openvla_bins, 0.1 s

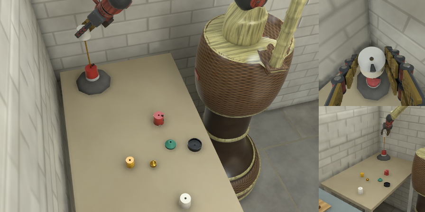R -302 -304 1295, -62 22 76, 47 -67 58, 49. Camera 1086, 1 -65 -76

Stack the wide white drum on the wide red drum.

128 137 139 128 128 128 78
